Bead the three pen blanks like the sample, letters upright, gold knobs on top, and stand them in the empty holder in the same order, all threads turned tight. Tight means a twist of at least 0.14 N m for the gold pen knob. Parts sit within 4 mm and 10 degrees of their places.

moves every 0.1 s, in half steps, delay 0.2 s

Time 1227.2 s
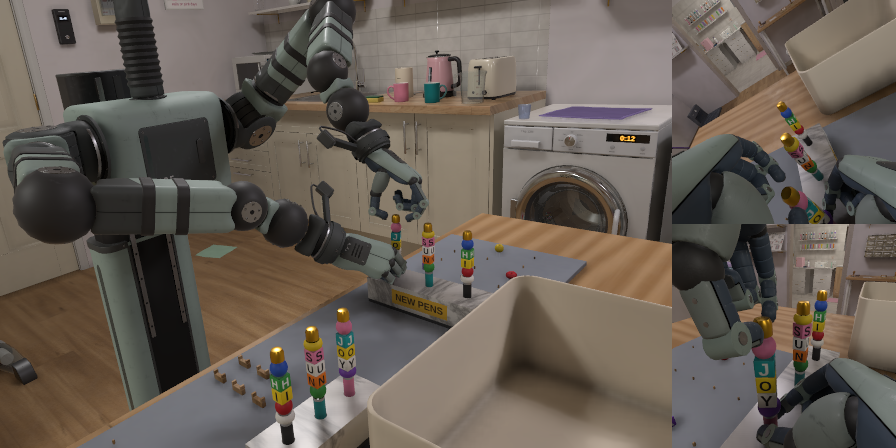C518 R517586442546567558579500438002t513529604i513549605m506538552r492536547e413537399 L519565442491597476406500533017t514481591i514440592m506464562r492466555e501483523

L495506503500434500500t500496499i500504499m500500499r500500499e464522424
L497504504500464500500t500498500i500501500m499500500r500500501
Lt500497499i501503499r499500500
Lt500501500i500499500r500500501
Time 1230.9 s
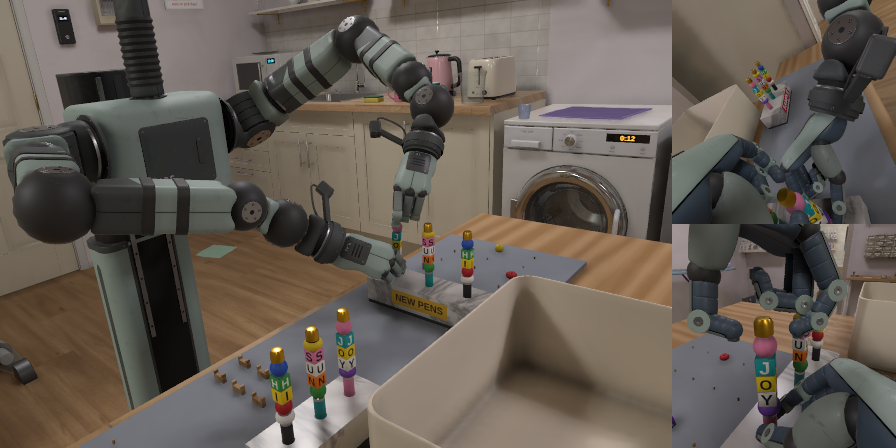C518 R517586442546567558579500438002t514529604i513549605m506538552r492536547e413537399 L519567442475597504519501598018t514483591i514441592m506464560r492466554e512497527

L499496503500496500500
L499496503502478499500
L499494503502454499500
L500494504500424500500
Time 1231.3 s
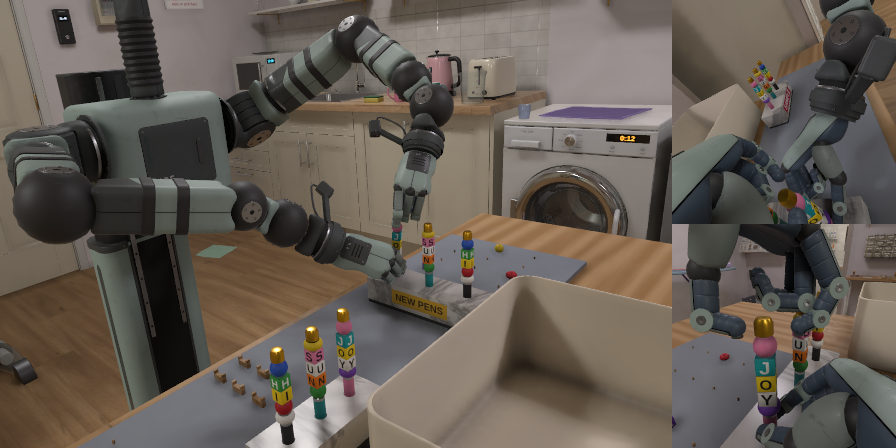C518 R517586442546567558579500438002t514529604i513549605m506538552r492536547e413537399 L519566442474597504516500599017t514481590i514440591m505464562r492466555e512496527

L501496506500402500500e491478531
Rt501510497 L498496505499394498500
L498498505501390497500
L497500504502390499500
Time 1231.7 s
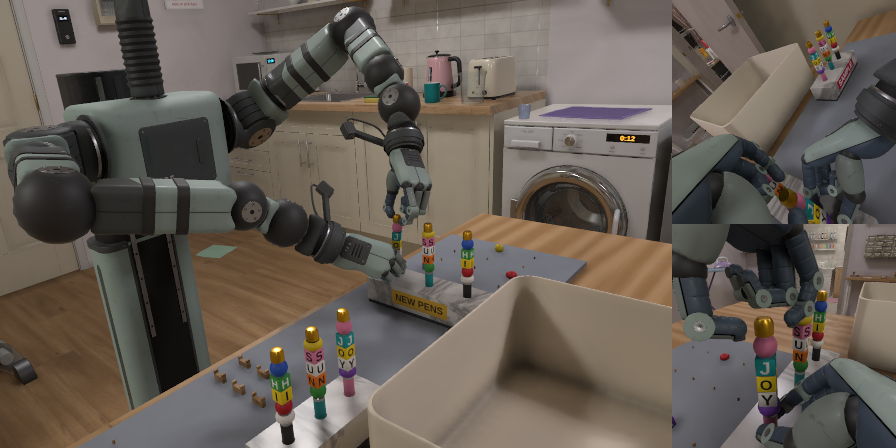C518 R517586442546567558579500438002t514529604i513549605m506538552r492536547e413537399 L519566442476596489458500591017t514481590i514440591m505464562r492466555e511492534

L499500503501390497500
L499500503501390497500
L496500502501394497500t500498500i500502500
L495504503500410500500t500499500i500501500
